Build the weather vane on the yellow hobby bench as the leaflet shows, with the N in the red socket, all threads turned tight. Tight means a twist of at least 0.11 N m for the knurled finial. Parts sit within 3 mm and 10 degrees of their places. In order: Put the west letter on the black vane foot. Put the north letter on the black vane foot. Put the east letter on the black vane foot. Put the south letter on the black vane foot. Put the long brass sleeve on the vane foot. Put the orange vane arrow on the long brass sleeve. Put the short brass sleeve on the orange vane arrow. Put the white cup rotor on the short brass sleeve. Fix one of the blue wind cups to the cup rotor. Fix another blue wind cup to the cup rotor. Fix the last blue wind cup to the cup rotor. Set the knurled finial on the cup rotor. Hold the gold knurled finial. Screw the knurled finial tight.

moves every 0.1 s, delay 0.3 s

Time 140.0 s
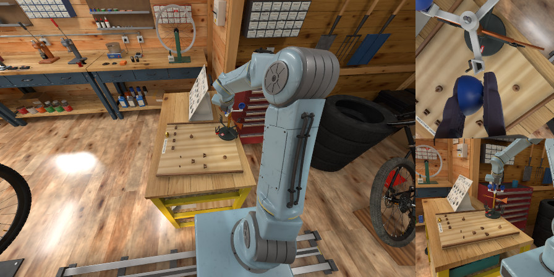C548 R528613403520591537586501450018e542529315

R503500504
R503501505499499500500
R503501505
R503502505
R502501504500499500500
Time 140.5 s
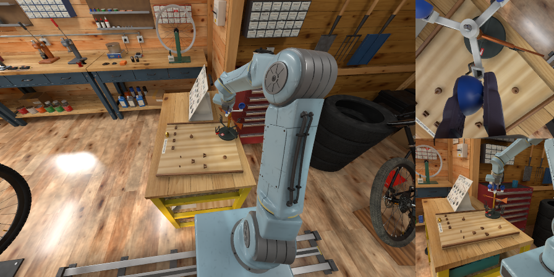C548 R530613405520591536587501450018e543530317

R501502502
R501502500
R500504499
R500505500
R500506500
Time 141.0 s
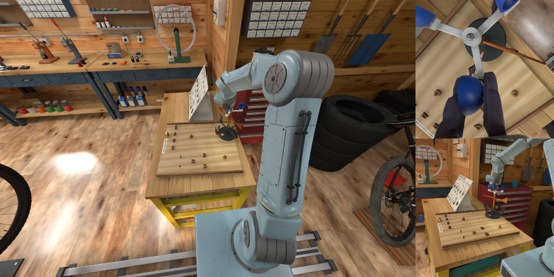C548 R531614407519591535587500452018e544531319

R500506499
R499505499502501499500
R499505499504501498500
R498505499504501499500
R499504500504501499500
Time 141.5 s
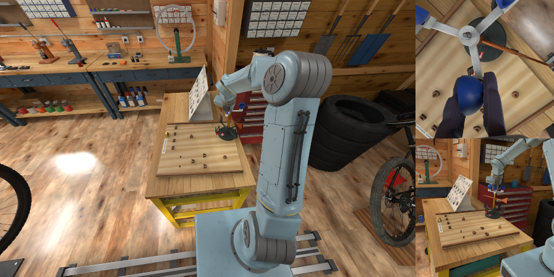C548 R531617407519591535587500451018e544531320

R500503500
hold
hold
hold
hold
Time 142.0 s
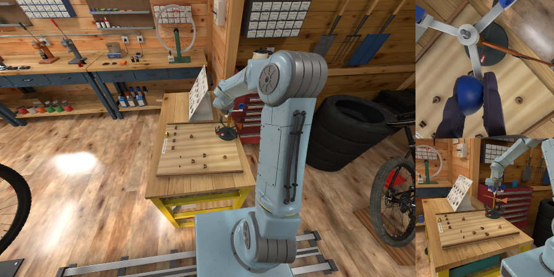C548 R531619407522589541587501450018e541531320

hold
hold
R501500500
hold
hold
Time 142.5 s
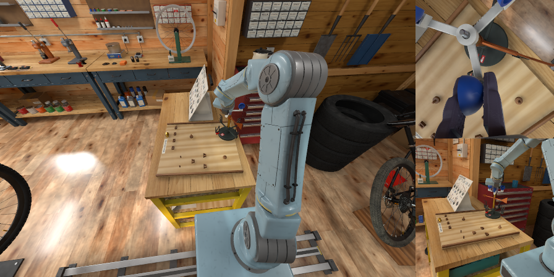C548 R531619407522589541587501450018e541531320

hold
hold
hold
hold
hold
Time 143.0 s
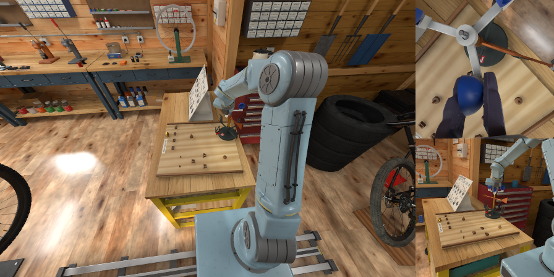C548 R531619407522589541587501450018e542531320

hold
hold
hold
hold
hold
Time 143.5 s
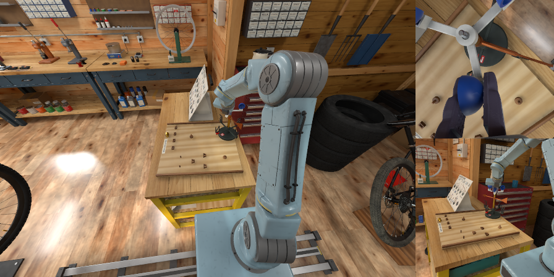C548 R531619407522589541587501450018e542531320

hold
R500500500500500500510
R500500500500500500508
hold
hold
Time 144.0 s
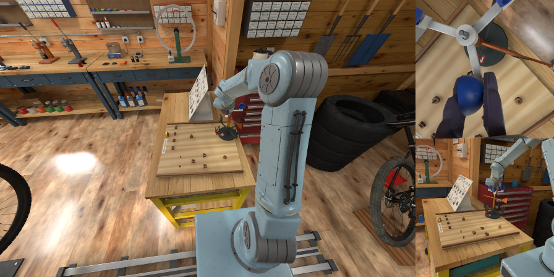C548 R531619407522589541587501450018e542531320

hold
R501500500
R501497498
R498488493
R494478489
R488472485
